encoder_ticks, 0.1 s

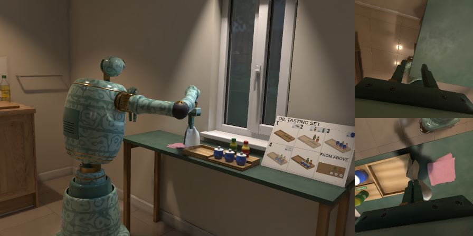R joints 88 76 -61 111 140 -131 -98, 451 -408 940, -1 0 -100, 0 100 0, 3. L joints 91 45 -73 116 129 -125 113, 472 186 890, 0 0 -100, 0 -100 0, 40. Torso joints 215. Base. Camera -967 -1615 1314, 72 67 -17, 69 -73 3
3051,2918,1348,3309,3637,553,929,3,3086,2555,1212,3364,3516,620,3337,40,215,0,0,2048

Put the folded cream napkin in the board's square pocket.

2983,2958,1371,3271,3562,626,800,3,3087,2555,1211,3363,3516,620,3338,40,215,0,0,2048
